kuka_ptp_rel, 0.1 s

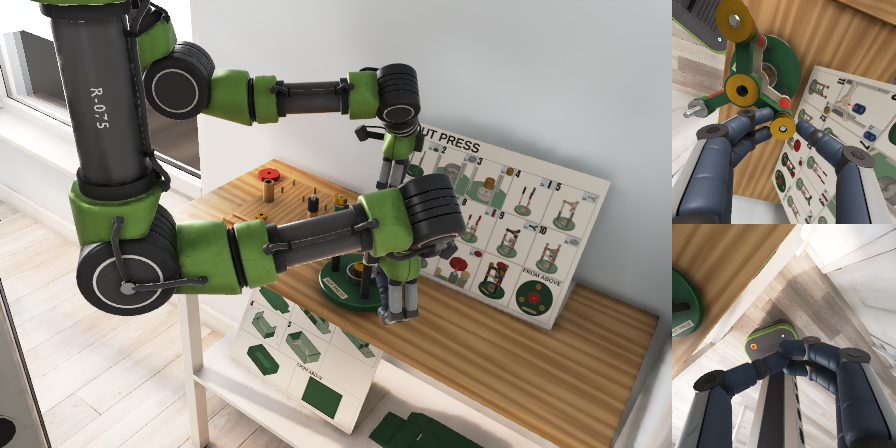R joints 18 -7 108 41 -99 96, 422 -256 177, 0 0 -100, -28 -96 0, 0, tips 0 -4 128, 12 4 130, -12 5 130. L joints -29 26 69 -36 -79 -113, 612 -3 200, -1 -1 -100, 81 59 -1, 24, tips 0 22 145, 12 -20 147, -12 -20 146. Torso joints 828. Base. Camera -32 -770 770, 47 69 -55, 85 -52 7

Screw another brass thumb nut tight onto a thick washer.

L: PTP_REL {A1 0.08, A2 2.87, A3 -4.82, A4 0.44, A5 -5.53, A6 9.57}
L: GRIP(22.6)
L: SET_index({index_x 0.0, index_y -1.2, index_z 0.1})
L: SET_middle({middle_x 0.0, middle_y -1.6, middle_z 0.2})
